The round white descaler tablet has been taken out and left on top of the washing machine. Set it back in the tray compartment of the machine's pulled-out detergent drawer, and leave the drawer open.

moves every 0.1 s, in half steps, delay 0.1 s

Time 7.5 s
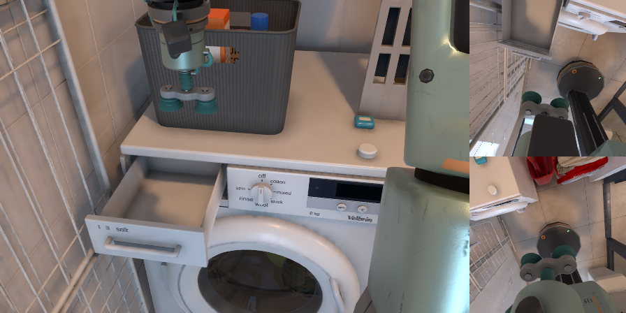C535 R600540360500600500599500483040e646476301 L485565369500600500599500483040e535475321

hold
L513506507
L532514519
L557524536
L577532550
L589538555
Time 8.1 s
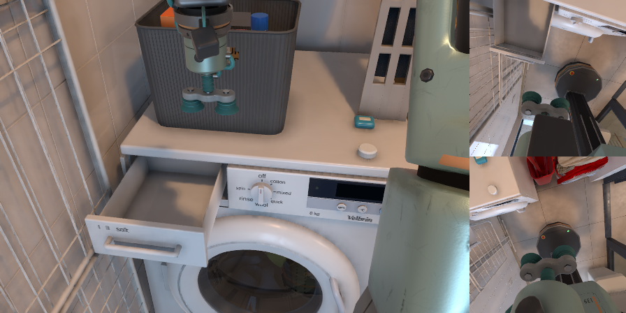C535 R600540360500600500599500483040e646476301 L496569376500600499599500483040e540478324

L591540555
L591540555
L589538555
L591538555
L591540557
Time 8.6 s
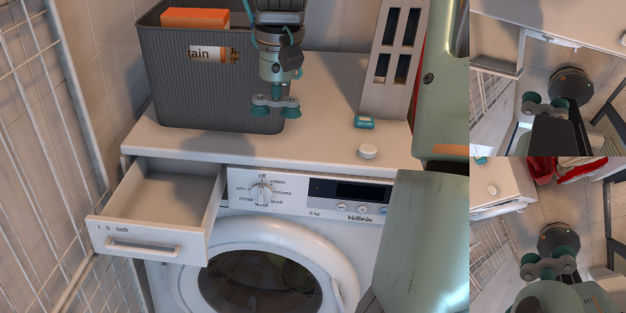C535 R600540360500600500599500483040e646476301 L520580391500600499599500483040e548485331

L591540557
L589538555
L589538555
L591538555
L583536553
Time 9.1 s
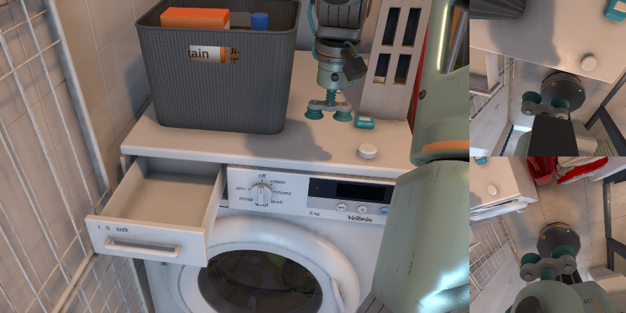C535 R600540360500600500599500483040e646476301 L547591407500600499599500483040e553495340

L568530543
L551522533
L536514524502502500500
L523508514
hold
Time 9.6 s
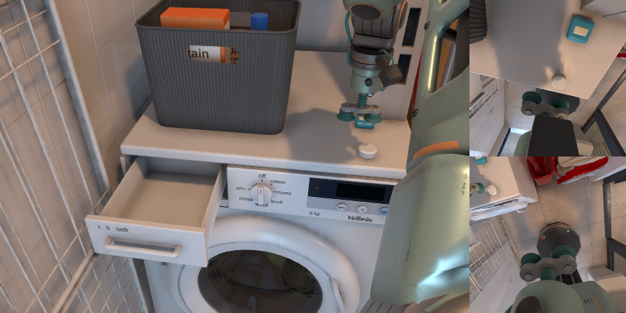C535 R600540360500600500599500483040e646476301 L557596414500600499598500483040e556504346

hold
hold
hold
L498522500
L498546502
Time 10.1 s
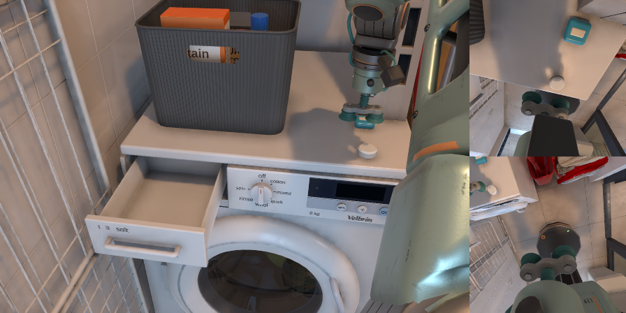C535 R600540360500600500599500483040e646476301 L557599414500600500598500482040e556504346

L500560502
L500558502
L500546500
L500532500502500500460
L500520498
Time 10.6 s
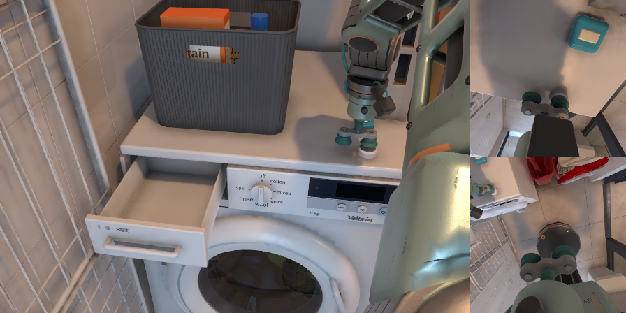C535 R600540360500600500599500483040e646476301 L557611414500600500598500483040e557512350

L500514498
hold
hold
hold
hold
